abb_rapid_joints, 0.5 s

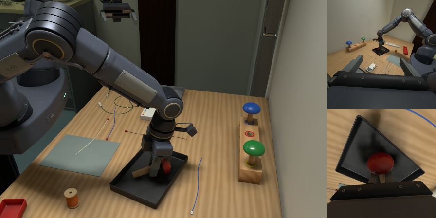R joints 13 58 9 78 142 -60 3, 519 -259 24, -19 -5 -98, 26 -96 0, 17. L joints 55 17 13 106 48 89 50, 380 283 314, 27 -94 -22, -95 -30 7, 110. Torso joints 530. Base. Camera 552 -881 615, 0 85 -52, 100 0 0
T_ROB_R: MoveAbsJ [12.9,57.6,9.4,78.0,142.4,-60.1,3.2], vmax, fine, tool0;
T_ROB_R: g_MoveTo 16.7;
T_ROB_L: MoveAbsJ [55.0,16.6,13.0,105.9,47.9,89.0,49.7], vmax, fine, tool0;
T_ROB_L: g_MoveTo 110.0;
Set_torso [530.4];
Set_base [0.0,0.0,0.0];

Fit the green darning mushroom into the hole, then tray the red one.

T_ROB_R: MoveAbsJ [12.9,57.9,9.4,78.0,142.3,-59.9,3.3], vmax, fine, tool0;
T_ROB_R: g_MoveTo 33.3;
Set_base [0.1,0.0,0.0];
